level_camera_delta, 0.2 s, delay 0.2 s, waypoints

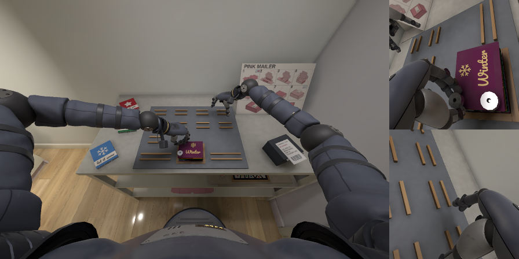R 150 525 556, -2 100 1, -71 -2 71, 95, tips 16 -9 124, 24 102 126, 7 102 126, -10 40 66, -21 39 59. L -67 542 342, -1 100 0, -89 -1 -45, 19, tips 14 -30 124, 23 -63 125, 6 -64 125, -10 -43 56, -22 -42 51. Base. Head 0 52. Camera 615, 0 79 61, 100 0 0

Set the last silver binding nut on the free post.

R500500500500500500499t500500500i500500500m499500500r500500500l500500500 L500502501500523500486t500490498i500502499m500504499r500501500l500500500 B500500500 E500499
